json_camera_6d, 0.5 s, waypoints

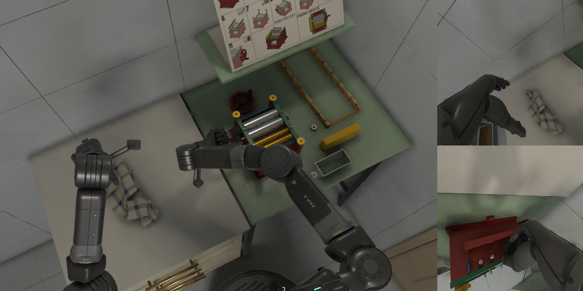R 62 -12 1344, 95 -17 25, -29 -28 91, 17, tips 14 25 124, 15 68 125, 7 45 63, -10 43 56, -22 42 51. L -300 49 1024, 3 42 91, 56 75 -36, 96, tips 15 12 123, 21 -106 124, 4 -106 125, -13 -107 122, -28 -104 102. Base. Camera 1329, -3 -42 -91
{"right": {"position": [0.062, -0.012, 1.344], "rotation": [0.087, 0.945, 0.314, -0.293, -0.277, 0.915], "gripper": 0.017, "thumb": [0.014, 0.025, 0.124], "index": [0.015, 0.068, 0.125], "middle": [0.007, 0.045, 0.063], "ring": [-0.010, 0.043, 0.056], "little": [-0.022, 0.042, 0.051]}, "left": {"position": [-0.300, 0.049, 1.024], "rotation": [0.828, -0.520, 0.207, 0.559, 0.745, -0.363], "gripper": 0.096, "thumb": [0.015, 0.012, 0.123], "index": [0.021, -0.106, 0.124], "middle": [0.004, -0.106, 0.125], "ring": [-0.013, -0.107, 0.122], "little": [-0.028, -0.104, 0.102]}, "base": [0.000, 0.000, 0.000]}

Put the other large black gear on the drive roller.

{"right": {"position": [0.072, -0.016, 1.346], "rotation": [0.086, 0.945, 0.314, -0.293, -0.277, 0.915], "gripper": 0.002, "thumb": [0.016, 0.049, 0.116], "index": [0.019, 0.043, 0.117], "middle": [0.007, 0.045, 0.062], "ring": [-0.010, 0.043, 0.056], "little": [-0.021, 0.041, 0.051]}, "left": {"position": [-0.300, 0.049, 1.024], "rotation": [0.828, -0.520, 0.207, 0.559, 0.745, -0.363], "gripper": 0.096, "thumb": [0.015, 0.012, 0.123], "index": [0.021, -0.106, 0.124], "middle": [0.004, -0.106, 0.125], "ring": [-0.013, -0.107, 0.122], "little": [-0.028, -0.104, 0.102]}, "base": [0.000, 0.000, 0.000]}
